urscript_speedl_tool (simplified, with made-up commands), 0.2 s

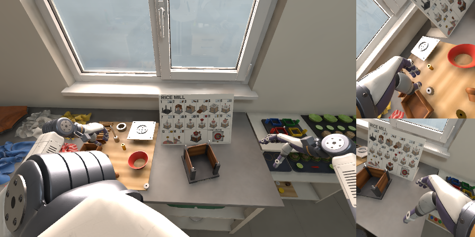R 383 551 367, -44 90 -3, -7 0 100, 96, tips 15 -12 123, 21 106 124, 4 106 125, -13 107 122, -28 104 102. L -376 604 469, 2 100 1, -42 2 -91, 20, tips 15 -30 124, 23 -64 126, 6 -64 125, -10 -40 66, -22 -39 60. Base. Camera 753, 0 69 72, 100 0 0

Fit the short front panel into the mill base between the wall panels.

right: speedl(in_tool([0.000, 0.000, 0.000, 0.00, 0.00, 0.00]), a=5)
right: rq_move(0)
right: set_thumb([0.000, 0.000, 0.000])
right: set_index([0.000, 0.000, 0.000])
right: set_middle([0.000, 0.000, 0.000])
right: set_ring([0.000, 0.000, 0.000])
right: set_little([0.000, 0.000, 0.000])
left: speedl(in_tool([-0.222, -0.066, 0.044, -0.05, 0.01, -0.62]), a=5)
left: rq_move(204)
left: set_thumb([0.000, 0.000, 0.000])
left: set_index([0.000, 0.000, 0.000])
left: set_middle([0.000, 0.000, 0.000])
left: set_ring([0.000, 0.000, 0.000])
left: set_little([0.000, 0.000, 0.000])
set_base([0.000, 0.000, 0.00])
